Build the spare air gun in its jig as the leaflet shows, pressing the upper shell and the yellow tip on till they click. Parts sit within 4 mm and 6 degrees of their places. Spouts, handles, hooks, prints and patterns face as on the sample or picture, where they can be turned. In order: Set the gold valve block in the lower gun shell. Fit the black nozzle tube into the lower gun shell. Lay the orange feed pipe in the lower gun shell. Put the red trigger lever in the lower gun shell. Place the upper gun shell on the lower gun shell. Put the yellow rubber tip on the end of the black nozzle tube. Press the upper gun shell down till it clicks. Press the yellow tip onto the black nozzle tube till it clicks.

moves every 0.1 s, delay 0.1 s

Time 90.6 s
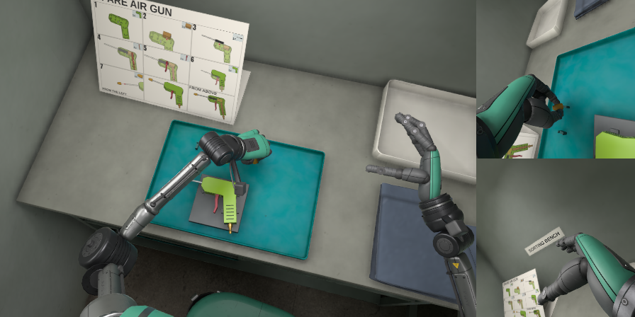C568 R574680329418512556549462579096t515488623i521606624m504606625r487607622l472604602e617710204 L506749349497600508410500457000t515463624i516440625m507455562r490457556l478458551e425716278

L467500498488486494500
L467500498489485493500
L467500498489485492500
L467500497490486491500
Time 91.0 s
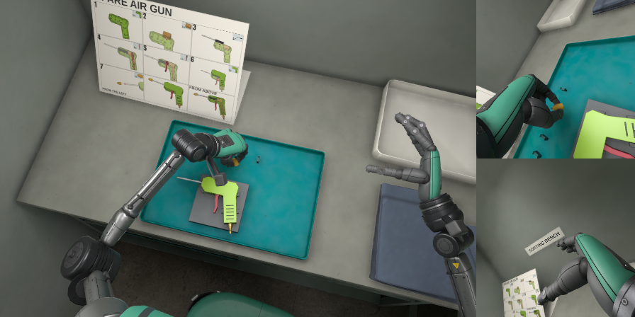C568 R574680329418512556549462579096t515488623i521606624m504606625r487607622l472604602e617710204 L493749347506599492421500439000t515463624i516440625m507455562r490457556l478458551e417715272

L467500497490486491500
L466500497490486491500
L466501497491486490500
L466501497492485490500
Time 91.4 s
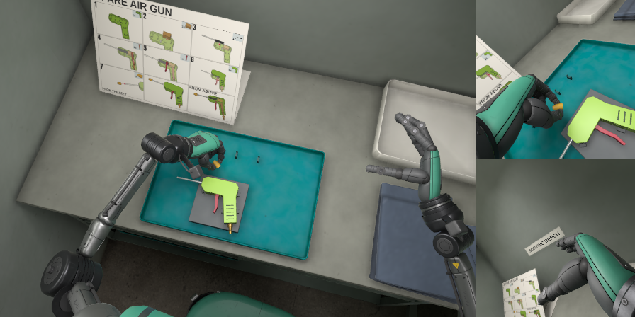C568 R574680329418512556549462579096t515488623i521606624m504606625r487607622l472604602e617710204 L479749346523596481435500424000t515463624i516440625m507455562r490457556l478458551e408714265

L467501496492485490500
L466502496492486489500
L467505496493486488500
L467508496494486488500
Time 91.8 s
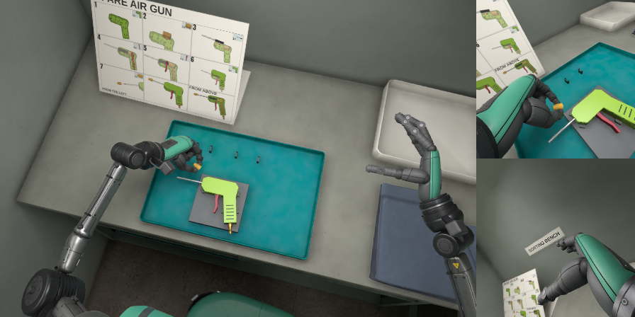C568 R574680329418512556549462579096t515488623i521606624m504606625r487607622l472604602e617710204 L465750344544587478455500411000t515463624i516440625m507455562r490457556l478458551e402714255

L469511495495486488500
L470514496495486488500
L474515496496487489500
L479516497497489490500
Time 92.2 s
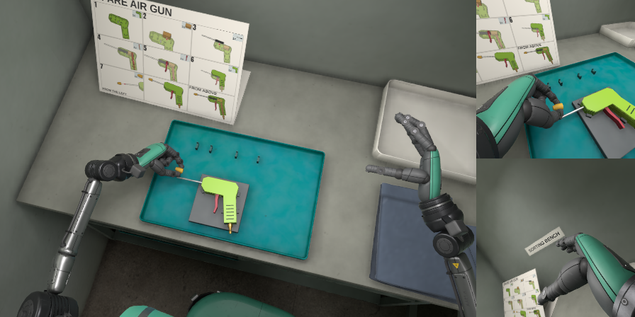C568 R574680329418512556549462579096t515488623i521606624m504606625r487607622l472604602e617710204 L454754343560578482471500404000t515463624i516440625m507455562r490457556l478458551e402717245

L485515497498492493500
L490513498499495496500
L495509499
L498505500
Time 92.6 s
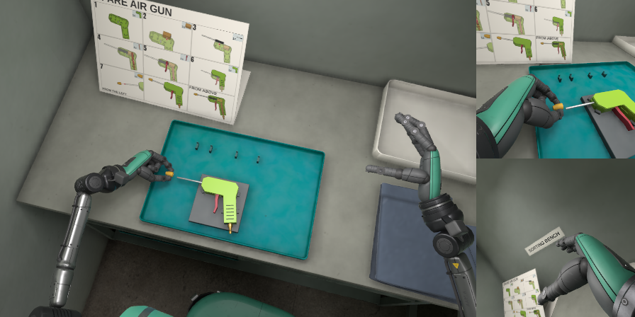C568 R574680329418512556549462579096t515488623i521606624m504606625r487607622l472604602e617710204 L449760342569571487481500402000t515463624i516440625m507455562r490457556l478458551e404720241

Lt503488496
hold
hold
hold
